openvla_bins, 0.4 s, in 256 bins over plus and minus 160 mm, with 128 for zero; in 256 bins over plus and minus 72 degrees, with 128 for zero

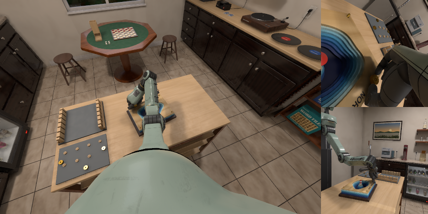R -193 -10 919, -25 43 87, -67 57 -48, 16, tips 22 32 129, 23 81 131, 8 52 89, -13 48 80. Base. Camera 796, 0 -59 -80

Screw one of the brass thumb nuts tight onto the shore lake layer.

128 128 128 128 129 129 21 128 132 128 129 124 128 128 128 128 128 128 128 128 128 128
